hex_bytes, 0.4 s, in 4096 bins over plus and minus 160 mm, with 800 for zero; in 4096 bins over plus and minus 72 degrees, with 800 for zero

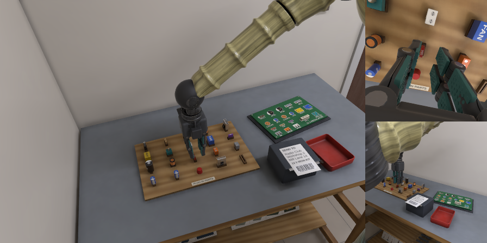R -19 699 659, 2 100 0, 97 -2 22, 26. Base. Camera 766, -6 65 75, 100 9 0

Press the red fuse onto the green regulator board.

7EF7AC89F8027FE7DFC39800800800
